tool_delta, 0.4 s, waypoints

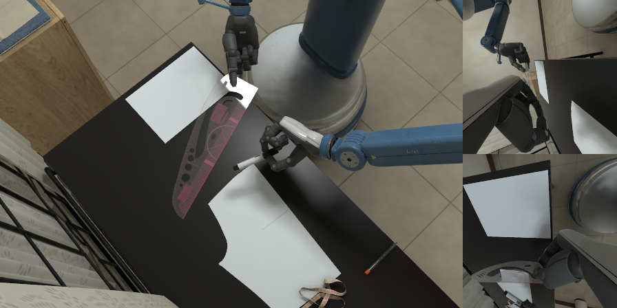R -20 1277 673, 1 13 -99, 0 99 13, 0, tips 22 60 175, 23 75 178, 9 64 89, -14 61 79, -31 59 72. L 64 1271 426, -78 53 -32, 35 -6 -94, 6, tips 25 -47 154, 26 -82 157, 9 -65 87, -15 -62 78, -32 -60 71. Camera 1394, -2 95 32, 100 2 0

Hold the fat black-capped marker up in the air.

R502496523501490499500t507545475i510452470m500499501r500500500l501500500 L489527493507500505494t503483492i503516492m500501501r500500500l501500501
